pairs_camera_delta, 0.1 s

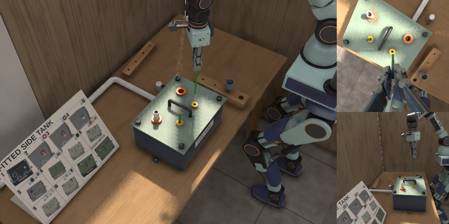R 100 -172 1356, 3 62 78, -20 -76 62, 7. Base. Camera 1324, -1 -63 -78

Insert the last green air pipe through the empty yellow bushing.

position x=+0 y=+3 z=+4 rotation rx=+0.0 ry=+0.0 rz=-0.1 grip=-7 | base forward=+0 left=+0 turn_left=+0.0
